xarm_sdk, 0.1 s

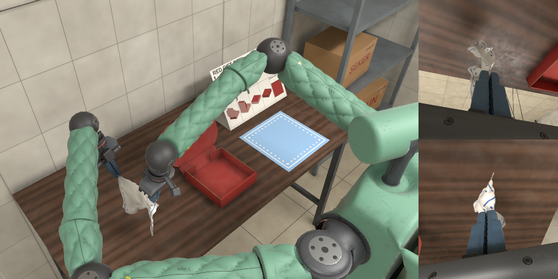R 602 366 250, 19 9 -98, -19 98 5, 2. L 771 397 256, -30 -17 -94, 12 -98 14, 2. Base. Camera -82 777 1214, 53 -51 -68, -70 -72 0
right.set_servo_cartesian([602.4, 365.5, 249.9, 177.0, 11.9, -169.7])
right.set_gripper_position(13)
left.set_servo_cartesian([770.6, 396.6, 255.6, 171.5, 18.3, 4.5])
left.set_gripper_position(17)
base.move(0.0, 0.0, 0.0)

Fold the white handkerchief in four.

right.set_servo_cartesian([615.2, 358.1, 249.2, 177.0, 11.9, -167.2])
right.set_gripper_position(0)
left.set_servo_cartesian([780.6, 405.6, 253.7, 173.6, 17.5, 10.6])
left.set_gripper_position(36)
base.move(0.0, 0.1, 0.0)
